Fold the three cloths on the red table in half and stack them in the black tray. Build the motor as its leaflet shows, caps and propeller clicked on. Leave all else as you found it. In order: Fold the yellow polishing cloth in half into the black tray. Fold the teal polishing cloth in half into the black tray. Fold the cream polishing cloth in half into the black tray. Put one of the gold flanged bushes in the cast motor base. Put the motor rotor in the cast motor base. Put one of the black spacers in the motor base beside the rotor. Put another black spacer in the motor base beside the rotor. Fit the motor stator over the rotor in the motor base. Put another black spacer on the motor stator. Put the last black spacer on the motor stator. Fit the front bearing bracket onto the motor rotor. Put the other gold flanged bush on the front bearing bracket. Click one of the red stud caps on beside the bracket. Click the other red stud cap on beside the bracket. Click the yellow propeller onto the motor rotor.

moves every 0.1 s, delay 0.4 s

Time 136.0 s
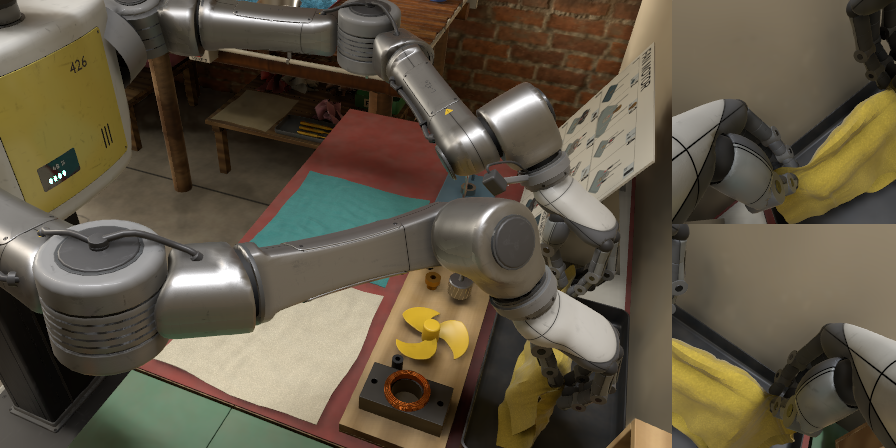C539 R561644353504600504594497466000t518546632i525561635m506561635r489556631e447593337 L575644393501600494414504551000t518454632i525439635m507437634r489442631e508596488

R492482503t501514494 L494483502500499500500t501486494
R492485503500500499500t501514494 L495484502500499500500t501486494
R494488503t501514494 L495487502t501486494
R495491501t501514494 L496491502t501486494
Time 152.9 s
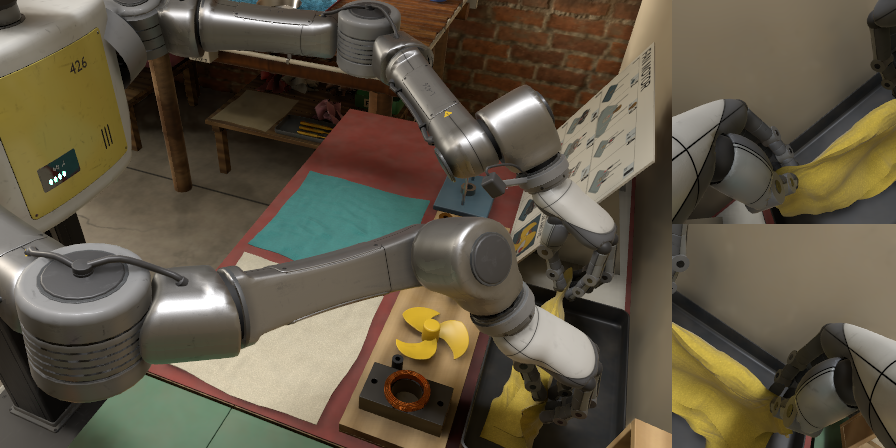C539 R557650352506600503593496464000t518546632i525561635m506561635r489556631e444596333 L574644393500600494414504551000t518454632i525439635m507437634r489442631e508597488

Rt501514494 L487500505t501486494
Rt501514494 L489499505t501486494
Rt501515494 L492499504t501486494
Rt501515494 L494499502t501486494
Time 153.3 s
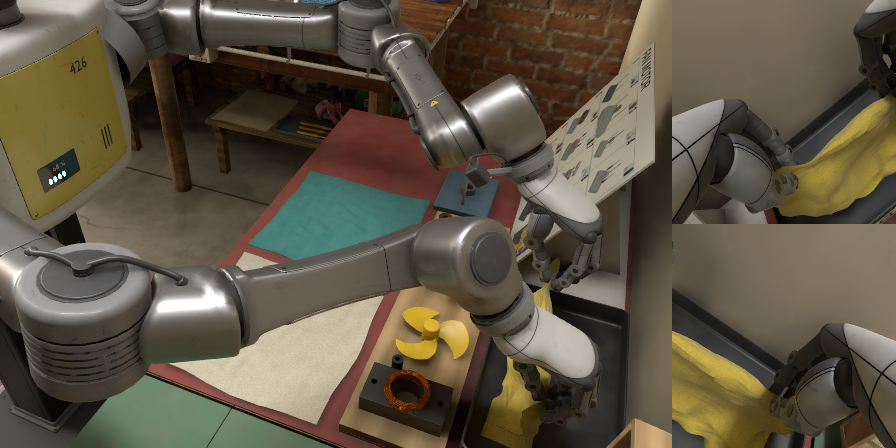C539 R557649352506600504593496464000t518546632i525561635m506561635r489556631e444596333 L569642395501600494414504551000t518454632i525439635m507437634r489442631e508595492

Rt501515494 Lt501486494
Rt501514494 L501500500t501486494
Rt501514494 L505501499t501486494
Rt501515494 L507503499t501486494
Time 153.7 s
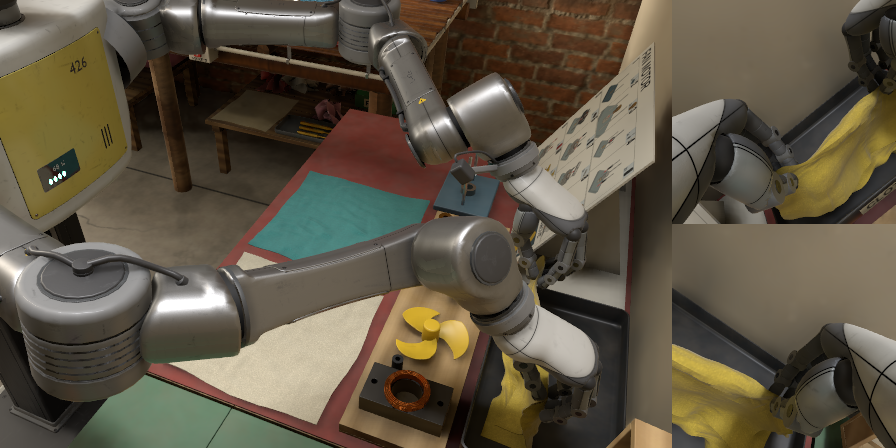C539 R557649352506600504593496464000t518546632i525560635m506561635r489556631e444596333 L565642396500600494414504551000t518454632i525438635m507437634r489442631e509595496

Rt501515494 L507504499t501486494
Rt501515494 L507505499t501486494
Rt501514494 L506505499t501486494
Rt501514494 L505506499t501486494
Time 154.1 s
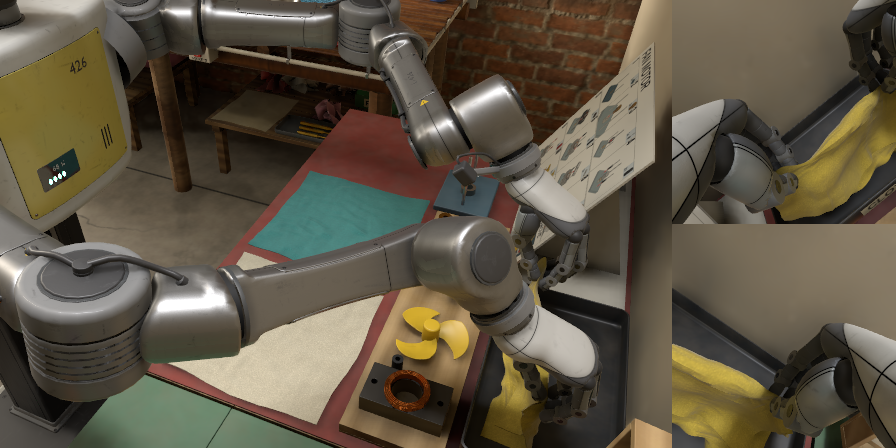C539 R557649352506600503593496464000t518546632i525560635m506561635r489556631e444596333 L566643396500600494414503551000t518454632i525439635m507437634r489442631e509595495

Rt501514494 L503507500t501486494
Rt501515494 L502508501t501486494
Rt501515494 L500509501t501486494
Rt501514494 L499508501t501486494
